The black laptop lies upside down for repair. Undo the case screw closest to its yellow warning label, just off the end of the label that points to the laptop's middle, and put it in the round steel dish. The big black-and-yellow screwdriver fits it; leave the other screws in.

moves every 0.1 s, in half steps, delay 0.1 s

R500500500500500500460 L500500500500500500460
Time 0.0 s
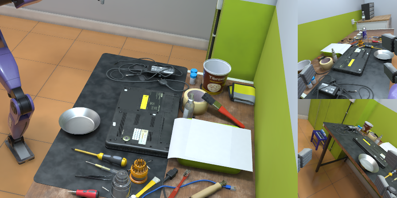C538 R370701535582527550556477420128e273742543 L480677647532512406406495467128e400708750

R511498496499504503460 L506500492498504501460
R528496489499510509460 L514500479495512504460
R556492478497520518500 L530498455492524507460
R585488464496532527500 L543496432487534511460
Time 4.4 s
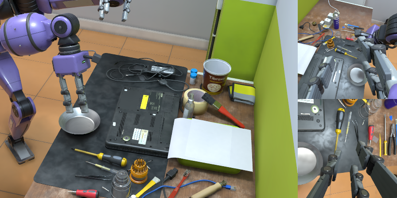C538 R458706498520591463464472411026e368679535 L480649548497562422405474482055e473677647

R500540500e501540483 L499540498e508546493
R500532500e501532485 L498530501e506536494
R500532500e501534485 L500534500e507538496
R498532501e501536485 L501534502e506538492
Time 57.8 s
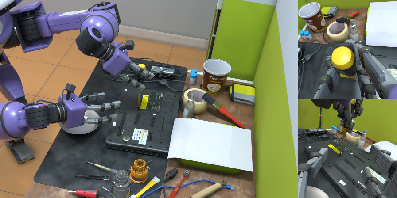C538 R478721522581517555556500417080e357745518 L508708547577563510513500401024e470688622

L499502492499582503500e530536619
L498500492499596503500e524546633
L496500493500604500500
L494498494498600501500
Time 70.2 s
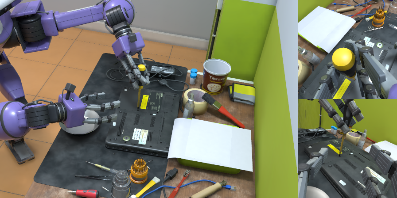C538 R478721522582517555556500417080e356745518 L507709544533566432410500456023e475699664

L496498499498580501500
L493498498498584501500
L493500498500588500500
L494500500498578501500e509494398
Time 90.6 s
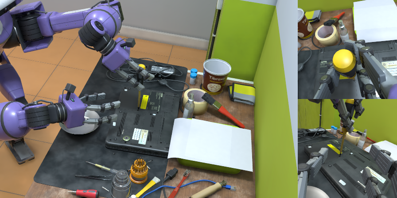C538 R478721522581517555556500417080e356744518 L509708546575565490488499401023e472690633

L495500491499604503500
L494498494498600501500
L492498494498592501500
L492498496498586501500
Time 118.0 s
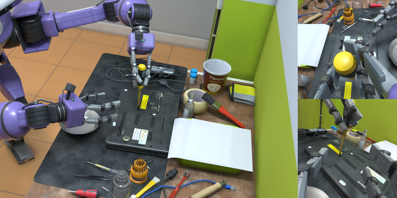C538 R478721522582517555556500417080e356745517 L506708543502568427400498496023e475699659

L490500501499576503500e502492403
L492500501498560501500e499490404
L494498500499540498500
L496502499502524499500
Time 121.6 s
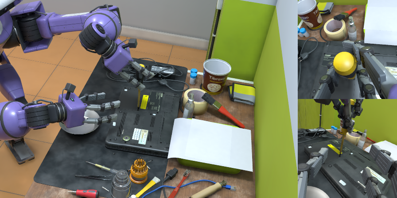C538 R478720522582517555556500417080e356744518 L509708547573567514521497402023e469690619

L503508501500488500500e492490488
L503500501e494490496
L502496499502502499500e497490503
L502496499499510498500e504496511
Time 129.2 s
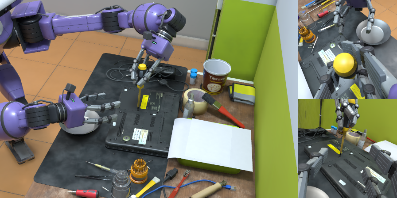C538 R478721522582517555556500417080e356745517 L503708543455569443420498560023e475698633

L501508502
L503510501
L502510499
hold
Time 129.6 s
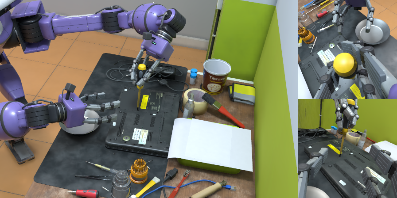C538 R478720522582517555556500417080e356745517 L503708544455568443420498561023e475699633

hold
hold
hold
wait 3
L502512499503496501500
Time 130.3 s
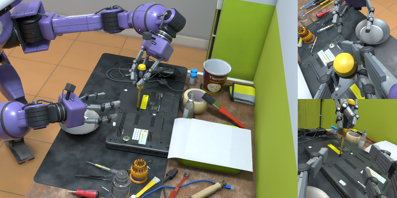C538 R478721522582517555556500417080e356745517 L503708544455568443420498561023e475699633

L503512497503490501500
L505512496503480501500
L505512496503470501500
L508512498502460499500
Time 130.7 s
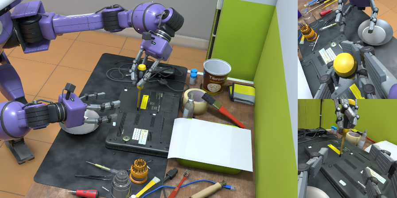C538 R478721522582517555556500417080e356745517 L504709543461569438414498551023e476699641

L508512498502450499500
L510512499503438501500
L511512501503430501500
L511512501501426502500
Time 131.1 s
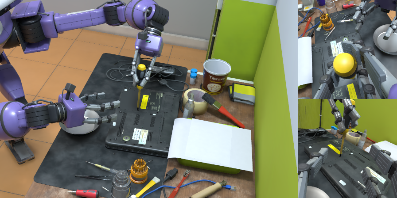C538 R478720522581517555556500417080e356745517 L505709543485569429402498519023e476700654

L511512501503422501500
L511512501503420501500
L511512503501420502500e499486484
L510512505501420502500
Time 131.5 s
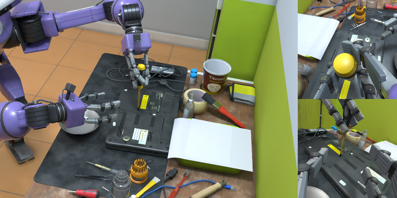C538 R478721522581517556556500417080e357745517 L507709543527569433408498461023e475699661

L510512505501420502500
L508512506501420502500
L509512508503420501500
L507512508503420501500
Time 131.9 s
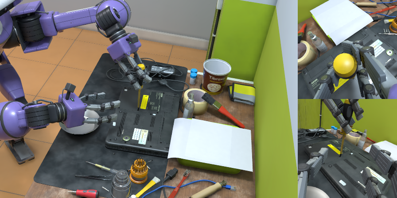C538 R478721523581517555556500417080e356745517 L509709545563569464453497412023e475694643

L504510507502424499500e484480404
L502510508502434499500
L502510508502444499500
L502510506502454499500
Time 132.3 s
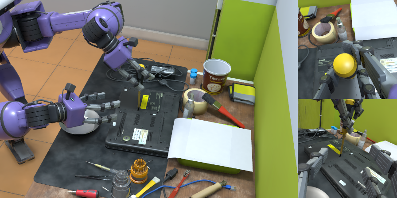C538 R478720522582517555556500417080e356744518 L509709546572569497499497400023e472691628

L501510504502464499500
L501510504502476499500e488496470
L503510503502486499500e492492488
L503504501e494490494
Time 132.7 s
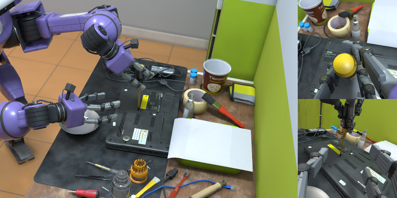C538 R478721522582517555556500417080e356745517 L509709547570569517526497404023e469690618

L503498501e496490499
L503496501500506500500
L502496499500516500500
L501498496500534500500
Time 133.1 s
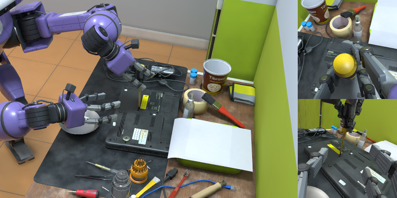C538 R478721522581517555556500417080e356744518 L509708547570569516525497403023e469688619

L500500494500550500500
L500500494498568501500
L499500490499584503500
L496500489501598502500
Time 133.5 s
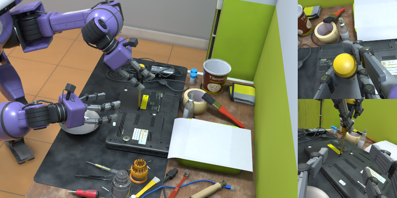C538 R478721522581517555556500417080e356744518 L509708546572569491490498401023e473690632

L494500489501606502500
L493500492499602503500
L491500492499594503500
L492498494498590501500
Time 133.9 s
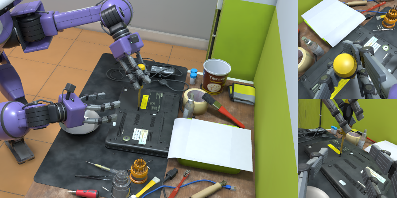C538 R478721522582517555556500417080e356744517 L508709544545570445424498435022e475697656

L491498497498588501500
L491498499498588501500
L491498499498588501500
L491498499498586501500
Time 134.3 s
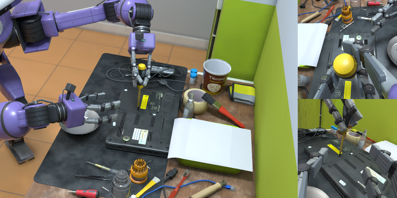C538 R478721522582517555556500417080e356744517 L506708543493570429400498507022e476700654

L491500499500574500500
L491502499500558500500
L494500500500538500500
L496500501502522499500
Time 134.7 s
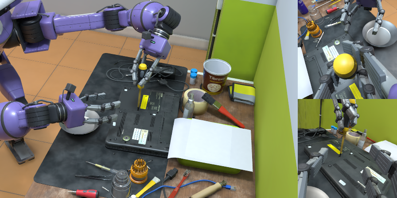C538 R478721522582517555556500417080e356744518 L504708543459569440417498555022e476699635

L496502501
R500500500 L498506501
L501510502
L503510501501500502500
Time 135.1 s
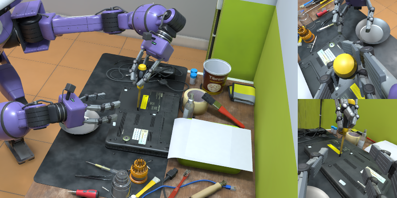C538 R478721522582517555556500417080e356744518 L503709543455569443420498560022e476699633

L502512499
Le499496503
hold
hold
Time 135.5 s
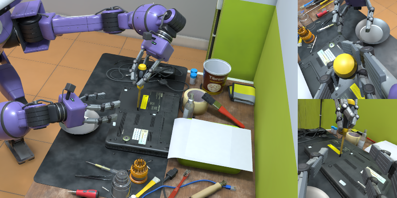C538 R478721522582517555556500417080e356744518 L503709544455569443420498561022e475699633

hold
L501508497504500499500
L501504497
L501500497504500499500
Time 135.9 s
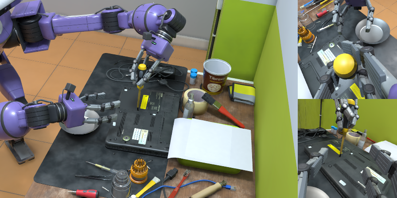C538 R478721522582517555556500417080e356744518 L503709544455569443421498561022e475698633

L501496497504498499500
L499498498
L498502501
L500506500
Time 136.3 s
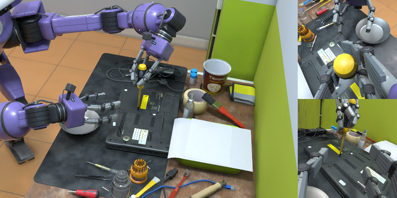C538 R478721522581517555556500417080e357744517 L503708543456571445420497560022e475698631

L500506500
L500508500
L500510500
L502512499
